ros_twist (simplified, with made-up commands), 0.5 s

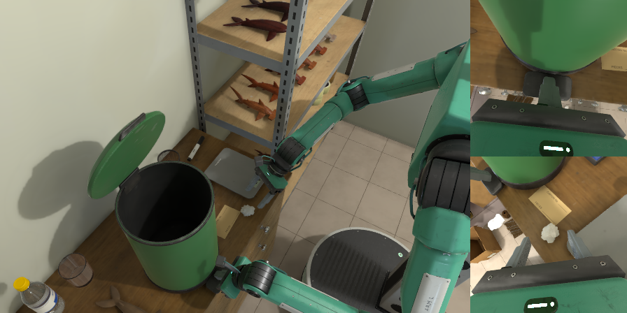R 515 215 88, 29 51 -81, 87 -49 0, 70. L 485 491 32, 63 0 -77, -1 -100 -1, 0. Camera 243 797 1079, 33 -54 -77, -85 -52 0

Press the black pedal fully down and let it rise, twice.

right_twist: {linear: {x: 0.018, y: 0.034, z: -0.076}, angular: {x: 0.00, y: 0.00, z: 0.00}}
right_gripper: {position: 0.070}
left_twist: {linear: {x: 0.002, y: 0.002, z: 0.047}, angular: {x: 0.00, y: 0.00, z: 0.00}}
left_gripper: {position: 0.000}
